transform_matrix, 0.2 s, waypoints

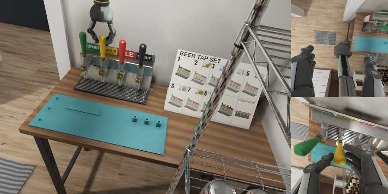R 647 -274 279, -2 1 -100, 33 -95 -1, 28, tips 0 -23 145, 23 18 146, 0 23 147, -23 19 146. L 537 145 543, 0 0 -100, 0 -100 0, 126, tips 0 76 145, 23 -74 147, 0 -74 147, -23 -74 147. Base. Camera -111 -552 671, 75 5 -66, 17 -98 12
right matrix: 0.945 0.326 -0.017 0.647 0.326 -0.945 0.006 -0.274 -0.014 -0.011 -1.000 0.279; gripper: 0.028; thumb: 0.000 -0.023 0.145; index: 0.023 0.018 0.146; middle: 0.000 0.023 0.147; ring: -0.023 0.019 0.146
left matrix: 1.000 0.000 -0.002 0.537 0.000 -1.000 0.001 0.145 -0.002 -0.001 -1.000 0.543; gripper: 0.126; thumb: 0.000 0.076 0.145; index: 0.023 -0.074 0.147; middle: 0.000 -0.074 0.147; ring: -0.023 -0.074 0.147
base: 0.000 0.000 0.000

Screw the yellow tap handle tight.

right matrix: 0.998 0.054 -0.010 0.648 0.055 -0.999 0.004 -0.272 -0.010 -0.004 -1.000 0.278; gripper: 0.011; thumb: 0.000 -0.008 0.140; index: 0.023 0.015 0.145; middle: 0.000 0.014 0.144; ring: -0.023 0.016 0.145
left matrix: 1.000 0.000 -0.003 0.537 0.000 -1.000 0.001 0.145 -0.003 -0.001 -1.000 0.543
